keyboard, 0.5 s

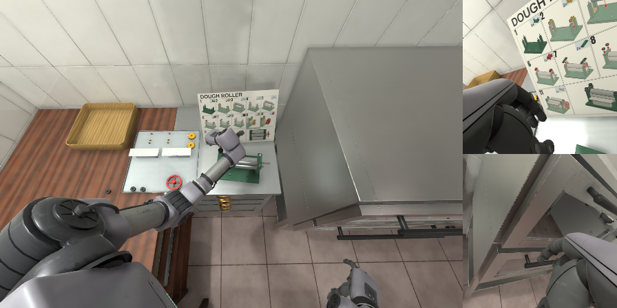R 369 721 -93, 0 100 0, 69 0 73, 62, tips 15 -6 124, 25 99 125, 5 44 74, -11 40 66, -27 37 59. L -67 793 464, 0 100 0, 63 0 -78, 28, tips 17 -29 123, 23 -72 125, 5 -72 125, -11 -40 66, -27 -37 60. Base. Head 43 63. Camera 939, 0 89 45, 100 0 0

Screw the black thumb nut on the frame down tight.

L> d1 f1 s26 z9 thumb -2 7 0
